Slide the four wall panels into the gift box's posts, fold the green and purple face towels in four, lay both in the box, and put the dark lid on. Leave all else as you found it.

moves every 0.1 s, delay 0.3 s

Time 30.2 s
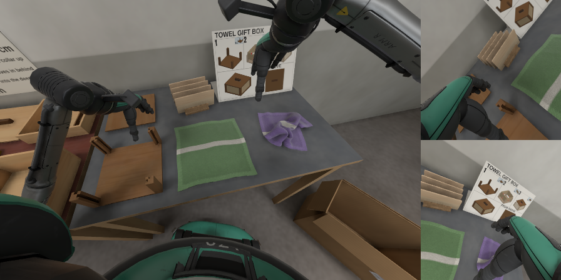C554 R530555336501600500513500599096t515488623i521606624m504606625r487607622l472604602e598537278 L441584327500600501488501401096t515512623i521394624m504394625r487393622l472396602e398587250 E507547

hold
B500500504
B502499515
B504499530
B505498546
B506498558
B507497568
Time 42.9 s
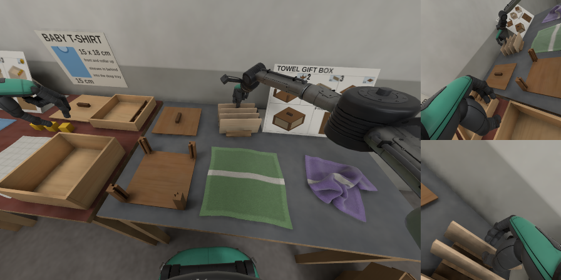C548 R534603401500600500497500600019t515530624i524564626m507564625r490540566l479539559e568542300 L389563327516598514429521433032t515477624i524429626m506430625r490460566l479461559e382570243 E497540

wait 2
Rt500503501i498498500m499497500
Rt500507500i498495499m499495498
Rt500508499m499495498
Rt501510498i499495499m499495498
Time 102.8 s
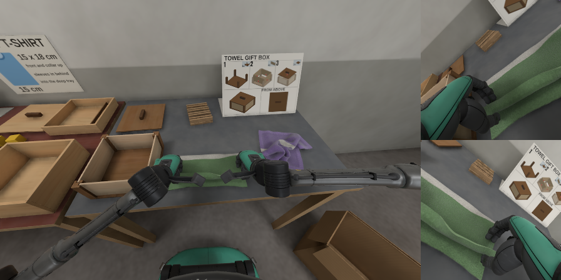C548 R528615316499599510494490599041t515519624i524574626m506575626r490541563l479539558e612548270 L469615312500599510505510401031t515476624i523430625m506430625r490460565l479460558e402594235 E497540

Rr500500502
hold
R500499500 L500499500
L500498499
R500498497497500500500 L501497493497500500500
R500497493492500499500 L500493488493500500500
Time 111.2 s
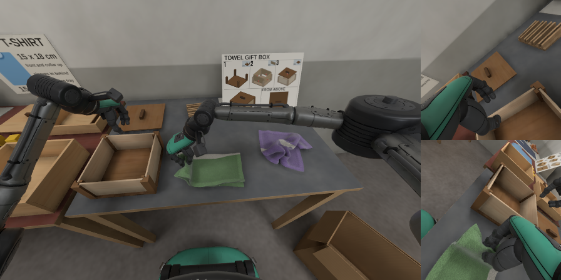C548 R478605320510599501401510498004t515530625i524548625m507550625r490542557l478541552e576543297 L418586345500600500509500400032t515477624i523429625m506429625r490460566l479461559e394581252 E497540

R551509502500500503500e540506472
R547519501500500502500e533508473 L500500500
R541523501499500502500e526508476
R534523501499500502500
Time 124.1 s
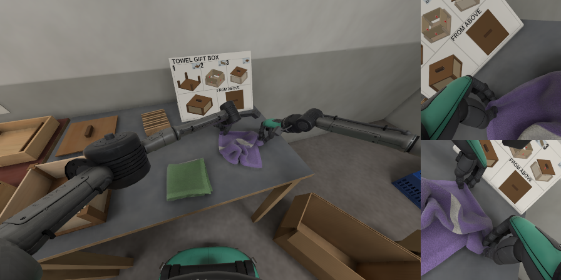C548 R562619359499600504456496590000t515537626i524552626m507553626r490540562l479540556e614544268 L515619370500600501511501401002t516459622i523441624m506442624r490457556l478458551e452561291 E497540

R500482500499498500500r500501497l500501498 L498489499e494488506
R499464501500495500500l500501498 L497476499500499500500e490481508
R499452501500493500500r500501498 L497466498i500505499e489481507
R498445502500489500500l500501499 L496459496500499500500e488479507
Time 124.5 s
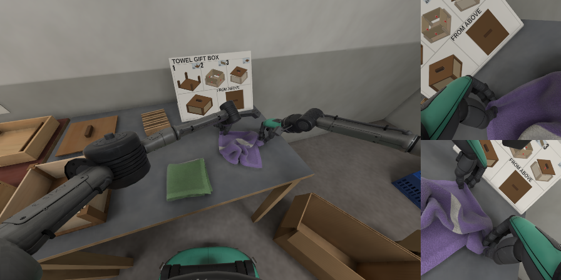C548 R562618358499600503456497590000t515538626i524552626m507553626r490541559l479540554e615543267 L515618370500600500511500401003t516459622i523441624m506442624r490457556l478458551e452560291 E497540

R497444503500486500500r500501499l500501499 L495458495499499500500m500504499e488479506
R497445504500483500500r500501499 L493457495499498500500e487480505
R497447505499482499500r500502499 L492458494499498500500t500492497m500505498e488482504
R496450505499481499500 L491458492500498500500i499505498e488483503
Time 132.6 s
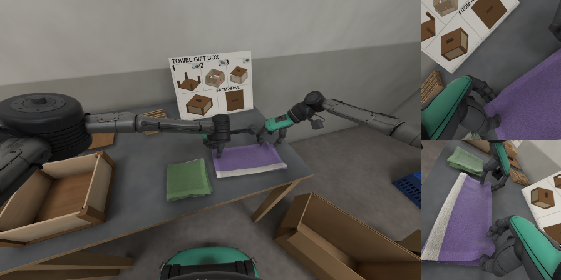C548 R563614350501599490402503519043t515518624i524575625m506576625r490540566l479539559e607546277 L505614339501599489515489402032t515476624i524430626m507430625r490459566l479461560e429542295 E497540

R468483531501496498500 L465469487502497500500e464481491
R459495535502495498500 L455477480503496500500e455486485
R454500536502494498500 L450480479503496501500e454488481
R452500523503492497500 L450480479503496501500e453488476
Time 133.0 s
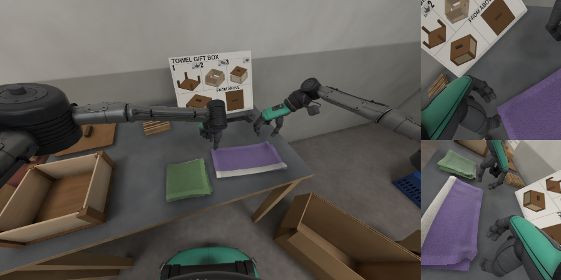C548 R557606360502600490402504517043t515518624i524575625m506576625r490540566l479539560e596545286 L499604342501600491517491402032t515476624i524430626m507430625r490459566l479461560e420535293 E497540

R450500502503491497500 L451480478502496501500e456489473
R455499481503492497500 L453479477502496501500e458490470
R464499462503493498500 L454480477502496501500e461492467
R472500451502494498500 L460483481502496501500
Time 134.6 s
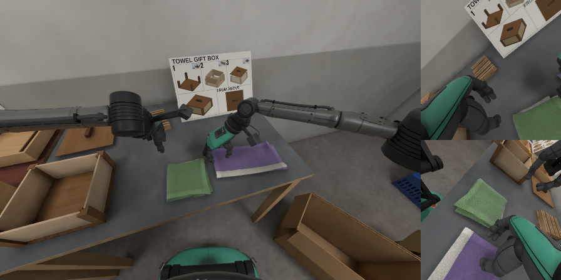C548 R508612327514599502402514486043t515518624i524575625m506576625r490540566l479539560e593544289 L458587324500600500528500404032t515476624i524430626m507430625r490459566l479461560e386528269 E497540

R500508503e497500502
R499516506
R499520505
R500517503
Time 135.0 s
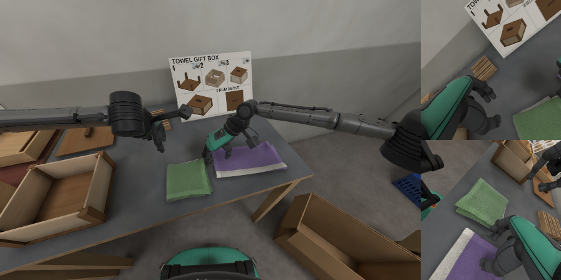C548 R508612327514599502402514486043t515518624i524575625m506576625r490540566l479539560e593545289 L458586324500600500528500404032t515476624i524430626m507430625r490459566l479461560e386528269 E497540

R501510501
R501504500
Rt500501500
hold
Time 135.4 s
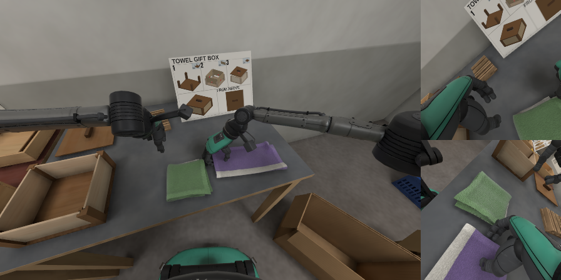C548 R507619329513599502402514485042t515518624i524575625m506575625r490540566l479539560e591547290 L458586324500600500528500404032t515476624i524430626m507430625r490459566l479461560e386528269 E497540

Rt500503500i500499501m500498501
Rt500505500i500497501m500496501
Rt500505500i500496500
Rt500505500i500495500m500495500
Rt500505500i500495500m500494500
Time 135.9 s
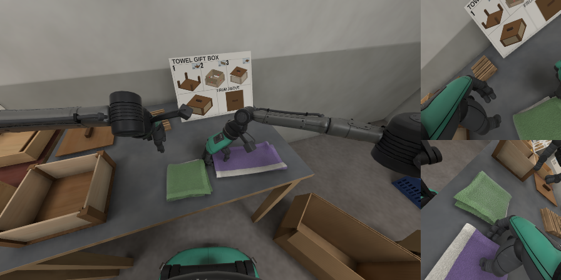C548 R507619329513599502402513485041t515519624i524574625m506574625r490540566l479539560e591547290 L458587324500600500528500404032t515476624i524430626m507430625r490459566l479461560e386528270 E497540

Rt500505500i500496500
Rt500505500i500495500m500494500
Rt500505500i500495500m500494500
Rt500506500i500495500m500494500
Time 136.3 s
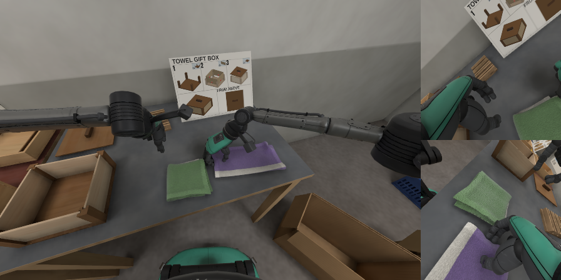C548 R507619329513599502402513485032t515523625i524571625m506569626r490540566l479539560e591547290 L458587324500600500528500404032t515476624i524430626m507430625r490459566l479461560e386528269 E497540

Rt500506499i500495500m500494499
Rt500506499i500495500m500494499
Rt500507499i500495500m500494499
Ri500495500m500495500
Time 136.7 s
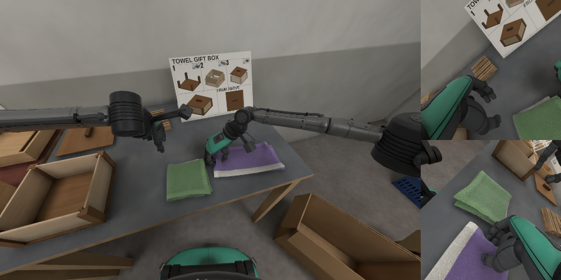C548 R508619329513599502402513486021t515527625i524565625m506561626r490540566l479539560e591547290 L458586324500600500528500404032t515476624i524430626m507430625r490459566l479461560e386528269 E497540

Rt500501500i500495500m500495500
Ri499495500m500495500
Ri499495500m500495500
Ri500494500m500494500
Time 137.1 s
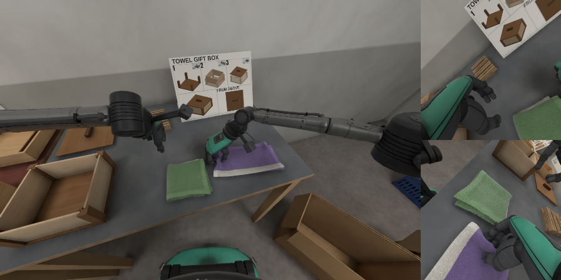C548 R508619329514599503402514486013t515530625i524559625m506555625r490540566l479539560e591547290 L458586324500600500528500404032t515476624i524430626m507430625r490459566l479461560e386528269 E497540

Ri500494500m500494500
Ri500494499m500495499
Rt500505499m500497498
Rt501512497i499496498m499495497r500500499l500500499
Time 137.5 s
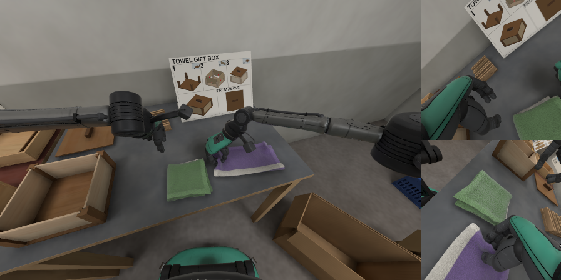C548 R508619329514599503402514485009t515528625i524554626m506551626r490540566l479539560e591547290 L458586324500600500528500404032t515476624i524430626m507430625r490459566l479461560e386528269 E497540

Rt501517496i498494498m499493496r500500497l500500497
Rt502520494i497493497m499491495l501500497
Rr500500497
Rt502519495r500500497l501501497
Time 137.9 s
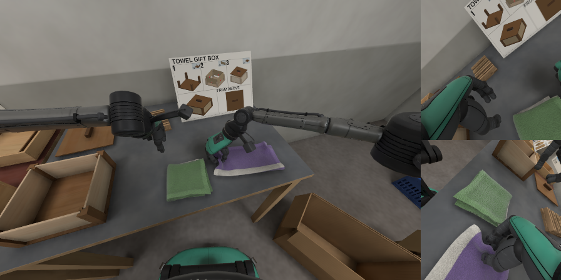C548 R508619329514599503402514485007t515528625i524550625m506549626r490540565l479539559e591547290 L458586324500600500528500404032t515476624i524430626m507430625r490459566l479461560e386528269 E497540

hold
Rr500500497
R501501499r500501497l500500498
R505494500499500501500l500500498
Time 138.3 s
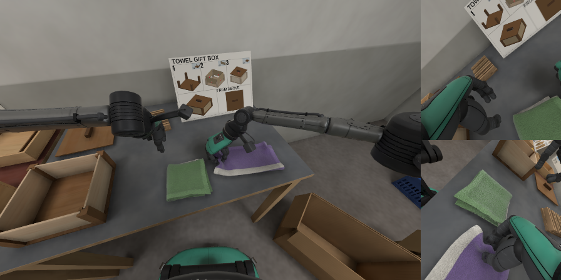C548 R508619329514599503402514485005t515529625i523550625m508549626r490540562l479539556e591547290 L458586324500600500528500404032t515476624i524430626m507430625r490459566l479461560e386528269 E497540

R510485501r500501497l500500498
R518472503500500502500l500501498
R525463503500500503500r500501498
R532461504499500503500e524485484
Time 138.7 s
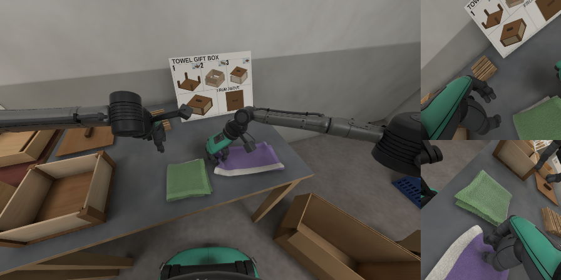C548 R509618329514599502402514485005t515530625i523550625m508549626r490541558l479540553e593546289 L458587324500600500528500404032t515476624i524430626m507430625r490459566l479461560e386528269 E497540

R538465506499500503500i499493497r500502499l500501499e524486482
R544474507499500503500e524490480
R548484508499500503500e523495478
R549498508499500503500r499501500e520500478
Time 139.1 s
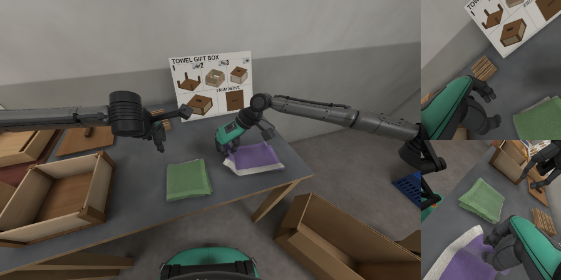C548 R518606330510599502402510486005t515530625i523550625m508550626r490541556l478541551e599542285 L458586324500600500528500404032t515476624i524430626m507430625r490459566l479461560e386528269 E497540

R549509508499500503500e515502482
R545519507499500503500
R540522507499500503500
R534524505
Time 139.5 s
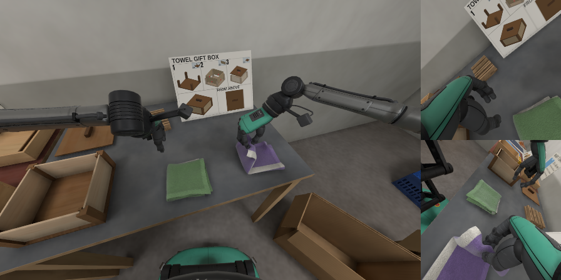C548 R536598333506600502401506486005t515530625i524550625m508550626r490543556l478542550e609539276 L458586324500600500528500404032t515476624i524430626m507430625r490459566l479461560e386528269 E497540

R528523504500500501500
R522520503500500501500
R516516503500500501500
R509509502500500501500
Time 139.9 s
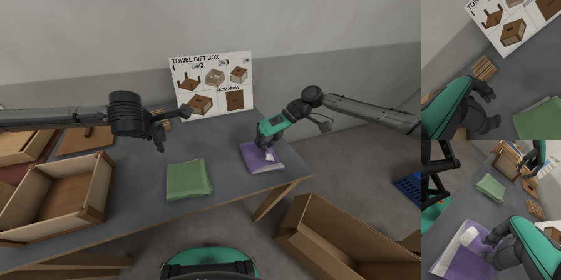C548 R554608336502600500401502485005t515530625i524550625m508550626r490543556l478542550e613543270 L458586324500600500528500404032t515476624i524430626m507430625r490459566l479461560e386528269 E497540

hold
R500500500
hold
hold
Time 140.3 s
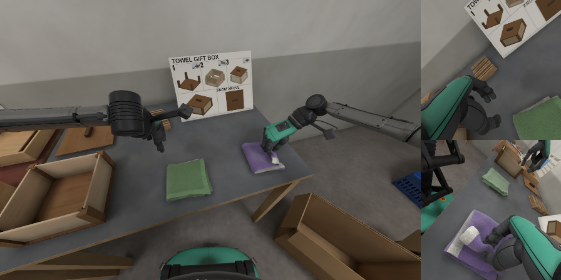C548 R560613337500600500401500485005t515530625i524550625m508550626r490543556l478542550e613545270 L458586324500600500528500404032t515476624i524430626m507430625r490459566l479461560e386528269 E497540

hold
Rt501515495i498496498m498493496l500500501
Rt501504498i500508501m499506499r500500503
Rt500492500i501517502m499520500r501496506l501498505
R500499500t500487500i500520501m500525501r501496507l501497508
Rt500485500i499516499m499522499r500498507
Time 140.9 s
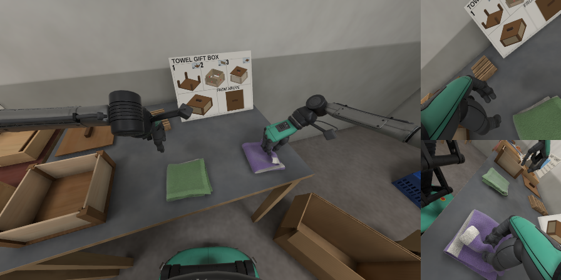C548 R560613337500600500401500485005t515531625i524551625m507550626r490543556l478542551e613545270 L458586324500600500528500404032t515476624i524430626m507430625r490459566l479461560e386528269 E497540

Rt500492500i499512499m499510499
Ri500506499r500500502
Rm500499500r500500501l500500501
Rt500501500
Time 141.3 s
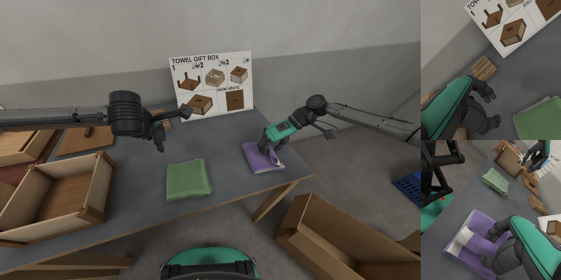C548 R560613337500600500401500485040t515518624i524571626m507576626r490540564l479539559e613545270 L458586324500600500528500404032t515476624i524430626m507430625r490459566l479461560e386528269 E497540

hold
hold
R500499499
R505497500
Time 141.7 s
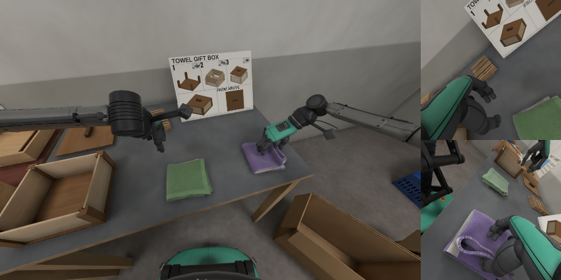C548 R560613337500600500401500485044t515517624i524576625m506576625r490540566l478539560e613545270 L458586324500600500528500404032t515476624i524430626m507430625r490459566l479461560e386528269 E497540

R513495502
R517484503
R514469502
R508455501e505484496
R503450499
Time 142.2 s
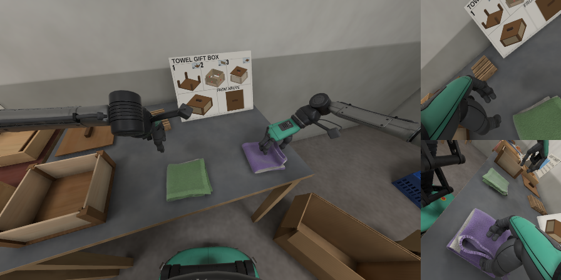C548 R563612337500600500401500485043t515518624i524576625m506576625r490540566l478539560e613544269 L458586324500600500528500404032t515476624i524430626m507430625r490459566l479461560e386528269 E497540

R501454499
R501464500
R500478500 L500500500
R500490500
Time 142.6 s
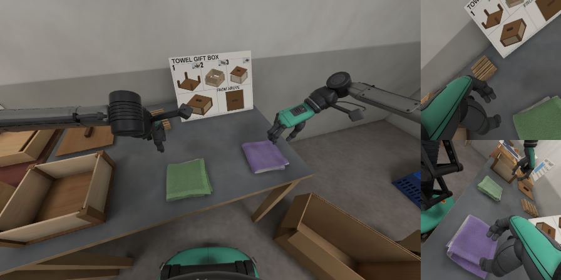C548 R566594338500600501401500485043t515518624i524576625m506576625r490540566l478539560e615539267 L458586324500600500528500404032t515476624i524430626m507430625r490459566l479461560e386528269 E497540

hold
hold
hold
B502499504
